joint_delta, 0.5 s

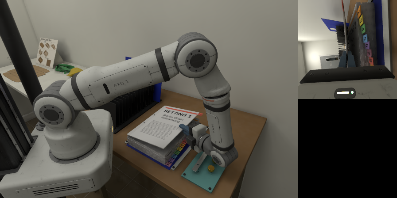R joints 9 67 100 58 89 98, 469 127 81, -38 92 -13, 9 -10 -99, 4. Torso joints 583. Base. Camera 275 -510 609, 8 87 -49, 99 -14 -8

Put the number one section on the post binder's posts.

R500505497499498499522 B500500500
